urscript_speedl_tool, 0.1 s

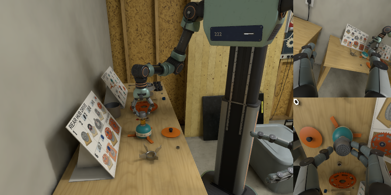R -43 446 931, 0 100 0, -100 0 -5, 43, tips 0 -31 145, 12 29 147, -12 30 147. L 341 386 467, -99 7 15, 11 -38 92, 126, tips 0 75 145, 12 -74 147, -12 -74 147. Base. Camera 598, -2 36 93, 100 5 0

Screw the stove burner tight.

speedl(in_tool([-0.005, -0.003, -0.001, 0.03, 0.03, -2.10]), a=5) # right
rq_move(167) # right
set_thumb([0.000, 0.000, 0.000]) # right
set_index([0.000, 0.000, 0.000]) # right
set_middle([0.000, 0.000, 0.000]) # right
speedl(in_tool([0.000, 0.000, 0.000, 0.00, 0.00, 0.00]), a=5) # left
rq_move(0) # left
set_thumb([0.000, 0.000, 0.000]) # left
set_index([0.000, 0.000, 0.000]) # left
set_middle([0.000, 0.000, 0.000]) # left
set_base([0.000, 0.000, 0.00])
